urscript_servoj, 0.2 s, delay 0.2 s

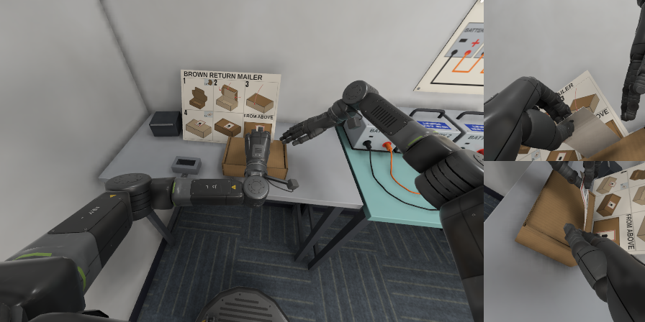R joints 80 27 -73 49 102 -78 -62, 604 -183 106, -2 -10 -99, 17 98 -10, 28, tips 55 104 74, 27 141 100, 4 153 102, -18 145 98, -40 124 84. L joints 59 17 -88 98 -41 -82 95, 573 -8 156, 88 0 -47, -47 0 -88, 0, tips 15 -41 123, 21 -53 125, 5 -53 125, -12 -48 121, -28 -50 109. Torso joints 330. Base. Camera 82 9 562, 68 8 -73, 11 -99 0
servoj([1.4013, 0.4723, -1.2655, 0.8590, 1.7776, -1.3549, -1.0870]) # right
rq_move(180) # right
set_thumb([0.055, 0.104, 0.074]) # right
set_index([0.027, 0.141, 0.100]) # right
set_middle([0.004, 0.153, 0.102]) # right
set_ring([-0.018, 0.145, 0.098]) # right
set_little([-0.040, 0.124, 0.084]) # right
servoj([1.0361, 0.3037, -1.5381, 1.7133, -0.7076, -1.4312, 1.6552]) # left
rq_move(255) # left
set_thumb([0.015, -0.041, 0.123]) # left
set_index([0.021, -0.053, 0.125]) # left
set_middle([0.005, -0.053, 0.125]) # left
set_ring([-0.012, -0.048, 0.121]) # left
set_little([-0.028, -0.050, 0.109]) # left
set_torso([0.330])
set_base([0.000, 0.000, 0.0000])

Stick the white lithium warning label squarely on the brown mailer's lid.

servoj([1.4012, 0.4719, -1.2655, 0.8579, 1.7776, -1.3549, -1.0874]) # right
rq_move(182) # right
set_thumb([0.056, 0.104, 0.074]) # right
set_index([0.027, 0.141, 0.099]) # right
set_middle([0.004, 0.153, 0.103]) # right
set_little([-0.040, 0.125, 0.083]) # right
servoj([1.0350, 0.3118, -1.5377, 1.7198, -0.7084, -1.4289, 1.6568]) # left
set_thumb([0.016, -0.049, 0.121]) # left
set_index([0.021, -0.047, 0.123]) # left
set_middle([0.005, -0.049, 0.123]) # left
set_little([-0.028, -0.049, 0.109]) # left
set_base([0.000, 0.000, -0.0001])
